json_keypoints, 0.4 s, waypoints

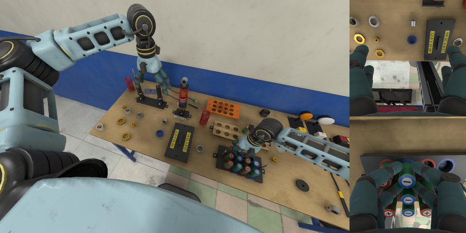R 418 -224 863, 0 0 -100, -2 -100 0, 13, tips 19 -15 131, 19 14 131, -19 14 131, -19 -14 131. L 470 238 1116, 0 0 -100, 0 -100 0, 112, tips 19 66 131, 19 -66 131, -19 -66 131, -19 66 131. Base. Camera 123 23 1447, 55 19 -81, 32 -95 0
{"right": {"points": [418.1, -223.8, 982.9, 418.2, -207.1, 862.9, 417.6, -240.3, 862.9], "thumb": [18.8, -15.4, 131.2], "index": [18.6, 14.0, 131.0], "middle": [-18.6, 14.0, 131.4], "ring": [-18.6, -14.3, 131.0]}, "left": {"points": [470.7, 238.0, 1236.0, 470.3, 172.2, 1116.0, 470.4, 303.9, 1116.0], "thumb": [18.6, 66.1, 131.0], "index": [18.6, -66.1, 131.0], "middle": [-18.6, -66.1, 131.0], "ring": [-18.6, 66.1, 131.0]}, "base": [0.0, 0.0, 0.000]}

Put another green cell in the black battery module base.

{"right": {"points": [453.7, -234.2, 1056.2, 453.8, -217.0, 936.2, 453.3, -251.1, 936.2], "thumb": [18.8, -15.3, 131.6], "index": [18.6, 14.4, 131.0], "middle": [-18.6, 15.0, 131.6], "ring": [-18.6, -15.2, 131.3]}, "left": {"points": [470.0, 238.1, 1236.3, 469.8, 172.3, 1116.3, 469.8, 304.0, 1116.3]}, "base": [0.0, 0.2, 0.000]}
